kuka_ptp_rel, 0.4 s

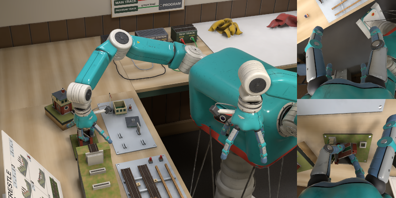R joints 112 51 -108 70 121 -85 9, 558 -274 852, -15 -7 -99, 90 39 -16, 15, tips 0 -15 123, 96 0 109, 0 14 123, -95 0 110. L joints 156 75 -120 86 -45 105 -56, 411 325 1132, 0 0 -100, 0 -100 0, 126, tips 0 73 123, 73 0 123, 0 -73 123, -73 0 123. Torso joints 277. Base. Camera 1197 927 1919, -51 -66 -56, -80 60 1

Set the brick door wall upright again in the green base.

R: PTP_REL {A1 0.64, A2 1.81, A3 -0.16, A4 2.06, A5 1.35, A6 1.02, A7 11.30}
R: GRIP(17.1)
L: PTP_REL {A1 0.08, A2 0.16, A3 -0.02, A4 0.13, A5 -0.03, A6 0.01, A7 0.02}
